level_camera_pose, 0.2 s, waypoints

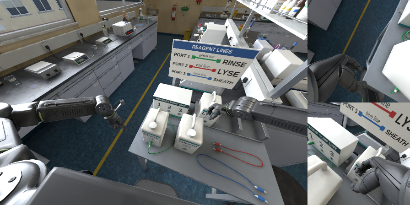R 322 493 332, -24 97 -7, 21 12 97, 28, tips 13 19 105, 20 60 105, 5 60 105, -8 34 56, -18 33 50. L -168 544 280, 57 69 -44, 47 -72 -52, 28, tips 13 -19 104, 20 -60 105, 5 -60 105, -9 -34 55, -18 -34 49. Base. Camera 687, 0 75 66, 100 0 0
R580623333476597493521512597028t500500500i500500500m500500500r500500500l500500500 L458636320557569456547428448028t500500500i500500500m500500500r500500500l500500500 B500500500

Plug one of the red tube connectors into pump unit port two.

R588630327478598497523508597029t499500500 L453633328544580460533444424029t500501500m500499500r500500499l500500499
